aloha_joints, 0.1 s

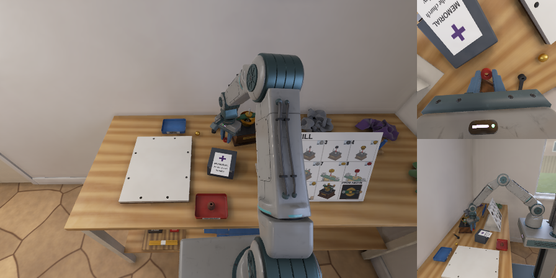R joints 3 48 9 93 -11 39 53, 617 33 98, 0 0 -100, 67 74 0, 24. Torso joints 591. Base. Head -3 49. Camera 1 146 800, 66 -3 -75, -5 -100 0
[0.053, 0.840, 0.159, 1.626, -0.184, 0.686, 0.932, 0.22, 0.591, 0.000, 0.000, 0.000, -0.051, 0.849]

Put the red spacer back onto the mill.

[0.092, 0.771, 0.174, 1.553, -0.161, 0.832, 0.879, 0.00, 0.591, 0.000, 0.000, 0.000, -0.051, 0.849]
